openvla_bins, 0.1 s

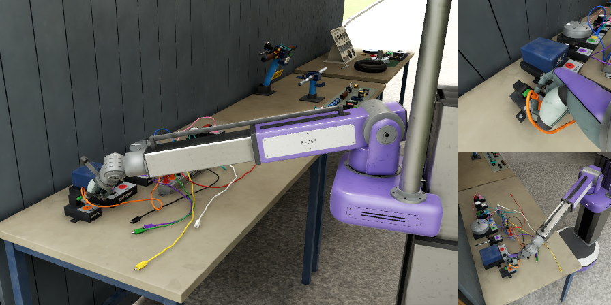R -472 155 1615, -64 74 21, 5 -23 97, 0, tips 16 36 104, 21 59 104, 7 33 70, -8 29 64, -17 31 56. Base. Camera 805, 1 -93 -37

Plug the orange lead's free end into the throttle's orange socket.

128 128 128 125 127 129 0 128 128 128 128 128 128 128 128 128 128 128 128 128 128 128 128 128 128
